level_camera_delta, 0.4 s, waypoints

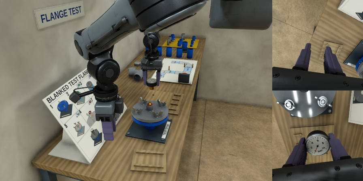R 63 457 977, 0 100 0, -98 0 21, 52. L -92 423 551, 0 100 0, 8 0 100, 33. Base. Camera 636, -1 45 89, 100 3 0

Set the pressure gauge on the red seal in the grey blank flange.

R489472420500407500490 L500500500 B500500500
